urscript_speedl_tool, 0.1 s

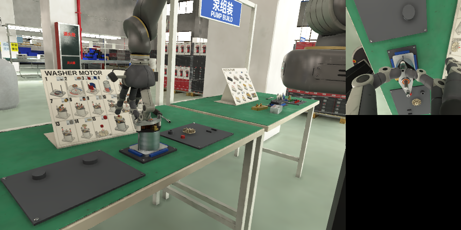R -103 203 749, 0 100 1, -57 -1 82, 8, tips 0 -17 158, 30 110 168, 0 14 160, -30 114 165. Base. Camera 328, 1 24 97, 100 -5 0

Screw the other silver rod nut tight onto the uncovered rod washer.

speedl(in_tool([0.000, 0.000, 0.000, -0.03, 0.01, -2.05]), a=5)
rq_move(241)
set_thumb([0.000, 0.000, 0.000])
set_index([0.000, 0.020, -0.014])
set_middle([0.000, 0.000, 0.000])
set_ring([0.000, 0.013, -0.009])
set_base([0.000, 0.000, 0.00])
